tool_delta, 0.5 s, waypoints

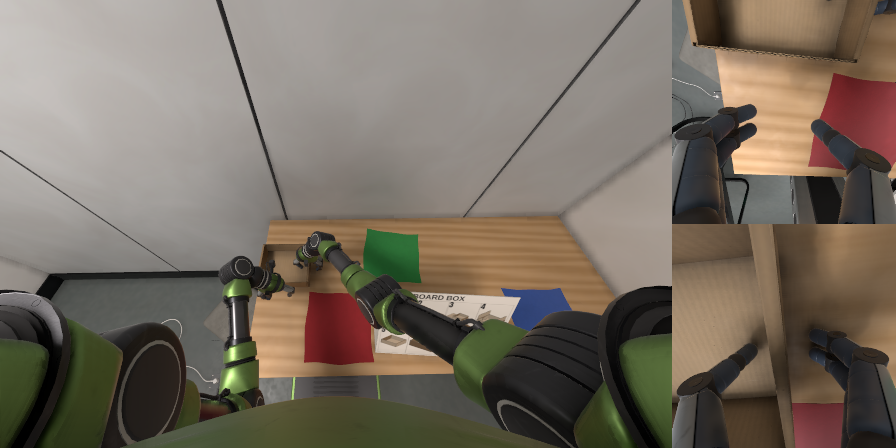R -119 952 413, 1 100 0, 100 -1 1, 56, tips 0 -38 145, 12 35 147, -12 35 147. L -213 839 252, 3 100 0, 100 -3 0, 60, tips 0 39 145, 12 -38 146, -12 -38 146. Base. Camera 971, 0 83 56, 100 0 0

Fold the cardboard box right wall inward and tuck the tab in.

R499500500500500500511t500493501i500503500m500503500 L500500500500500500501t500500500i500500500m500500500 B500500500
